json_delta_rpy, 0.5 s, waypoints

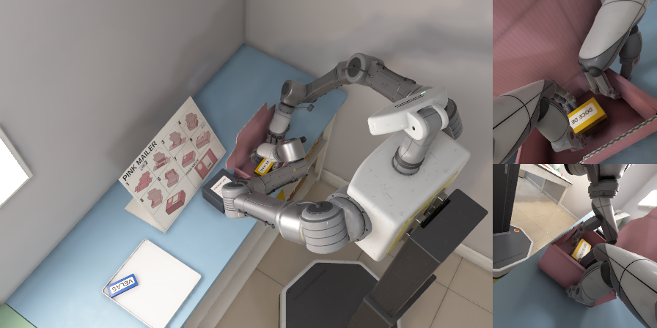R 600 -156 805, -2 7 -100, -30 95 7, 5, tips 16 37 134, 25 58 135, 7 57 135, -11 56 132. L 564 -54 816, 0 0 -100, -98 -22 0, 55, tips 13 -15 134, 25 -86 135, 6 -87 135, -11 -87 132. Base. Camera -158 733 2527, 38 -36 -85, -68 -74 1

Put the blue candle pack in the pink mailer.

{"right": {"position": {"x": 0.0, "y": -0.5, "z": 0.2}, "rotation": {"roll": 0.7, "pitch": 0.2, "yaw": -0.2}, "grip": 0.00, "thumb": {"thumb_x": -6.5, "thumb_y": 19.8, "thumb_z": -7.1}, "index": {"index_x": -2.5, "index_y": -10.7, "index_z": -4.1}, "middle": {"middle_x": -1.1, "middle_y": -3.8, "middle_z": -1.5}, "ring": {"ring_x": -0.2, "ring_y": -3.2, "ring_z": -1.1}}, "left": {"position": {"x": -3.2, "y": -0.5, "z": 33.5}, "rotation": {"roll": 0.3, "pitch": -0.1, "yaw": -0.3}, "thumb": {"thumb_x": 0.1, "thumb_y": 0.2, "thumb_z": 0.1}, "index": {"index_x": 0.0, "index_y": 0.3, "index_z": 0.0}, "middle": {"middle_x": 0.0, "middle_y": -0.5, "middle_z": 0.8}, "ring": {"ring_x": 0.1, "ring_y": -0.5, "ring_z": 0.0}}, "base": {"forward": 0.0, "left": 0.1, "turn_left": 0.0}}
